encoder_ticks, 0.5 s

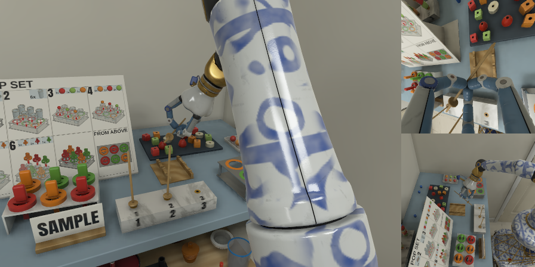R joints -3 31 -32 89 54 62 79, 622 -76 148, 39 37 -85, -52 -67 -53, 2, tips 0 -11 132, 7 4 132, -7 4 132. Torso joints 475. Base. Camera -21 174 438, 82 -41 -40, -43 -90 5
2015,2403,1682,3063,2661,2752,2952,2,0,-11,132,7,4,132,-7,4,132,475,0,0,2048

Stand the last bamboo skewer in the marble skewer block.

2112,2346,1759,3186,2788,2736,2575,0,0,-7,129,0,0,127,0,0,127,475,0,0,2048
